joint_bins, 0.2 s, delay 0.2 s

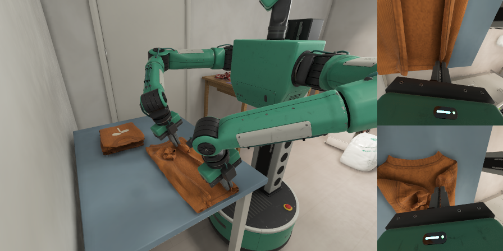R joints 92 15 -105 82 115 -86 -34, 547 -14 36, -39 0 -92, -91 -12 39, 4. L joints 101 44 -119 97 -67 84 -45, 524 267 29, -40 0 -92, -92 0 40, 3. Torso joints 533. Base. Camera 845 564 433, -47 -76 -44, -85 52 0

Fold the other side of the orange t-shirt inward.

127 127 128 125 128 127 126 13 127 126 128 125 130 129 127 0 128 128 128 128
